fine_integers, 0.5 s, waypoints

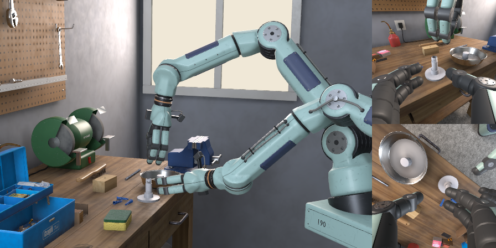R 452 -718 139, 14 -12 -98, 23 97 -9, 43, tips 0 -34 177, 15 32 178, -15 32 178. L 456 -591 76, 30 -92 -25, -95 -31 1, 48, tips 0 36 176, 15 -34 178, -15 -35 177. Camera 1317 1010 573, -49 -86 -17, -87 50 2
45210,-71833,13890,3419,29672,-1600,4334,0,-3367,17652,1517,3220,17812,-1517,3214,17793,45591,-59110,7564,16585,-11926,12732,4796,0,3604,17637,1517,-3415,17800,-1517,-3468,17746

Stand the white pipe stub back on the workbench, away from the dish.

48344,-68283,13242,3398,29172,-1973,4333,0,-3323,17647,1517,3161,17802,-1517,3185,17790,43855,-53734,10725,16603,-11953,12693,4832,0,3565,17640,1517,-3455,17808,-1517,-3458,17739
